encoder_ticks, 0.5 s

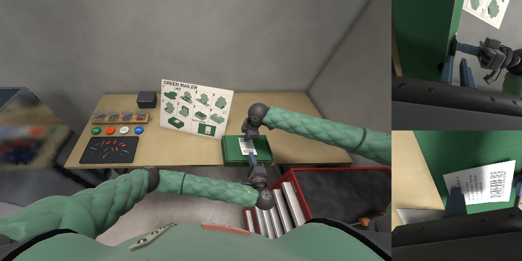R joints 46 59 -71 118 61 -83 -32, 606 -303 90, 0 0 -100, -100 3 0, 0. L joints 35 0 -100 98 -51 -101 0, 498 -300 96, 100 -3 -9, 9 0 100, 14. Torso joints 890. Base. Head -2 52. Camera 137 -10 791, 61 -2 -79, -4 -100 0
2568,2724,1244,3388,2745,1108,1684,0,2446,2044,908,3158,1466,896,2051,14,890,0,0,2048,2025,2640

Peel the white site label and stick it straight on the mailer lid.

2566,2732,1245,3406,2746,1105,1692,0,2320,2116,993,3303,1403,927,1927,14,889,0,0,2048,2025,2639
